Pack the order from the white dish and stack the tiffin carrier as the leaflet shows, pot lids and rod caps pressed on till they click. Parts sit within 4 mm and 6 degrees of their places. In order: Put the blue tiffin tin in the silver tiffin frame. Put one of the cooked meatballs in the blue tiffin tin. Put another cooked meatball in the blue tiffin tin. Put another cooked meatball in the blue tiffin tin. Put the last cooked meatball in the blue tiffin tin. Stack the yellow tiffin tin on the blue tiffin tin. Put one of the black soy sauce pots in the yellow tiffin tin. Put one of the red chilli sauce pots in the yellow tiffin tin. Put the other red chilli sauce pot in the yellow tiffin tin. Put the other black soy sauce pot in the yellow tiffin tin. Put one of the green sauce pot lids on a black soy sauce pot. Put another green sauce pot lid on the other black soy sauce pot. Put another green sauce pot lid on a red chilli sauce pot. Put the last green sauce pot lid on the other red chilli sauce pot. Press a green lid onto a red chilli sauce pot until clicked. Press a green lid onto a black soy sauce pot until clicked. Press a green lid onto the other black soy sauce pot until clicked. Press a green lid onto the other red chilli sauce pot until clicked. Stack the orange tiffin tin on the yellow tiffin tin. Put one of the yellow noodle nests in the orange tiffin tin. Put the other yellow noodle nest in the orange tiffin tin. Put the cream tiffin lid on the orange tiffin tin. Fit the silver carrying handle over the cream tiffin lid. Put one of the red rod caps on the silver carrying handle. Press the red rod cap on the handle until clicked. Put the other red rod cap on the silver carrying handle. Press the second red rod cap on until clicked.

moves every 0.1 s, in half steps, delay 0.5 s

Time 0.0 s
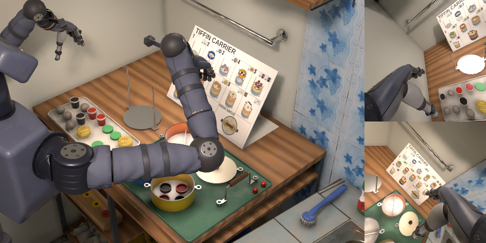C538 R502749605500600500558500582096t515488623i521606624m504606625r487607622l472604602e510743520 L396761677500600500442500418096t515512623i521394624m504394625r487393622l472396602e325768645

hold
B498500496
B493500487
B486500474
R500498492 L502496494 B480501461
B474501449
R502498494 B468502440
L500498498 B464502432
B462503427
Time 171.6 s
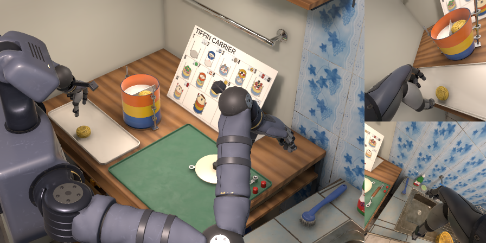C538 R546734513500600500588500547096t515488623i521606624m504606625r487607622l472604602e515728433 L405802644492600501481500402036t515489624i515418625m506456574r490460566l479461559e334713621

hold
L500502500t501502500i500498500
L500518500498500502500
L500538500t500502500
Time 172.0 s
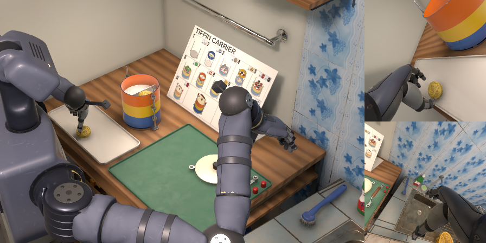C538 R546734514500600500588500547096t515488623i521606624m504606625r487607622l472604602e515728433 L405817644483599503496503400036t515488624i515418625m506456574r490460566l479461559e345725628

L500544500
L500536500
L500520500
hold
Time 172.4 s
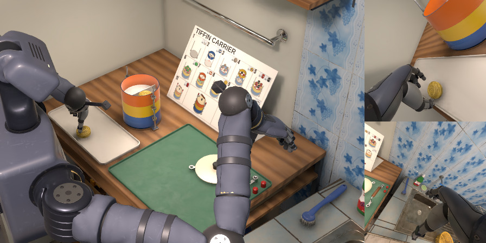C538 R546734514500600500588500547096t515488623i521606624m504606625r487607622l472604602e515728433 L405817644483599504497503400037t515489624i515417625m506456574r490460566l479461559e345726628

L500500500
hold
Lt500497500i500504500
Lt500495500i500505500
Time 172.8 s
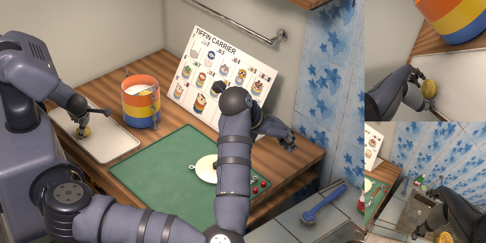C538 R546734514500600500588500547096t515488623i521606624m504606625r487607622l472604602e515728433 L405825644482598503497502400039t515490624i515416625m506456574r490460566l479461559e349730630

Li500505500
Lt500496500i500505500
Lt500497500i500505500
Lt500501500i499500500
Lt500496500i500503500
Lt501491499i501508499m500500497r500500497l500500498
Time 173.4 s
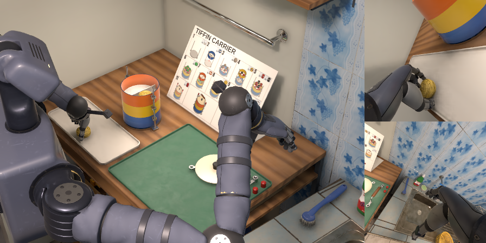C538 R546734514500600500588500547096t515488623i521606624m504606625r487607622l472604602e515728433 L405826644482598503497502400035t515488624i515419625m506456574r490460566l479461559e349730630

L500496500t501488499i501511499
L500470500m500500497r500500497l501500497
L504438502500502500500t500488498i501513498m500500497r500500497
L521418511500514500500m500500497r500500497l501499498
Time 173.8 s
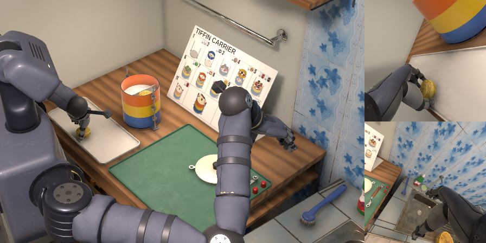C538 R546734514500600500588500547096t515488623i521606624m504606625r487607622l472604602e515728433 L405826644482598503497502400032t515486625i515422625m506456574r490460566l479461559e349730630

L539412522500526500500m500500497r500500497l500500498
L554412532500532500500t501488498m500500497r500500497l500500498
L560414535500534500500
L564416539500534500500m500500497r500499498l500499498
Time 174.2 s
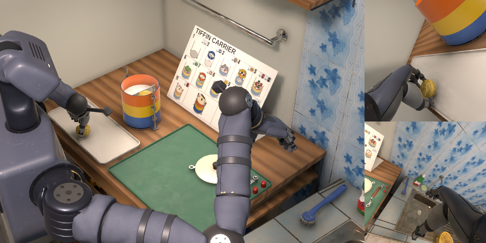C538 R546734514500600500588500547096t515488623i521606624m504606625r487607622l472604602e515728433 L405822644482598503496502400029t515484625i515424625m506456571r490460563l479461557e348729630

L566420541500534500500
L570430545500534498500
L574440551500534498500m500499498r500499499l500499499
L581458556500534500500
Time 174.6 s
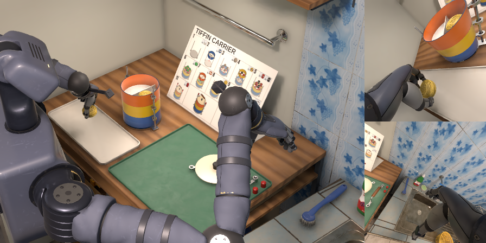C538 R546734513500600500588500547096t515488623i521606624m504606625r487607622l472604602e515728433 L414803650483598506478502403028t515484624i515424625m506456567r490460559l479461554e343722627

L585478562500534500500
L583506562500534498500r499499499l500499499
L573532559502532498500
L548556538502524500500e541524512
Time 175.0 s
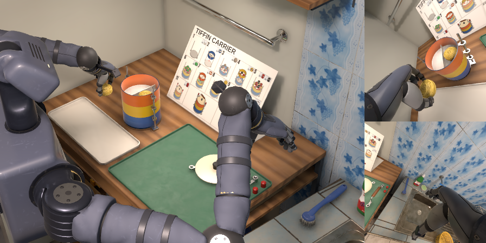C538 R546734513500600500588500547096t515488623i521606624m504606625r487607622l472604602e515728433 L429787659485598510454502411028t515484624i515424625m506456564r490459558l479460552e344722628

L519572515502514500500
L502564504502506498500
L496550498
L498528498
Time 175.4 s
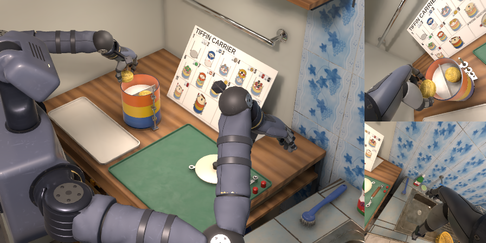C538 R546734514500600500588500547096t515488623i521606624m504606625r487607622l472604602e515728433 L447785672489599512434502425029t515484624i515424625m506455563r490458556l478458551e355729632

hold
hold
hold
hold
